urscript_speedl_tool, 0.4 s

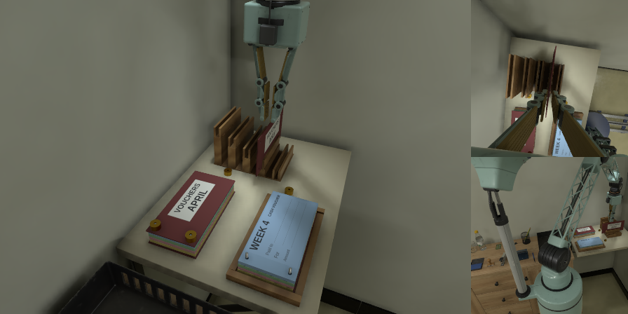R 87 333 688, 0 100 -2, 92 -1 -39, 13. Camera 510, 0 57 83, 100 -1 0

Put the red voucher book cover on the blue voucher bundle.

speedl(in_tool([0.002, -0.001, 0.013, 0.00, 0.00, 0.00]), a=5)
rq_move(236)
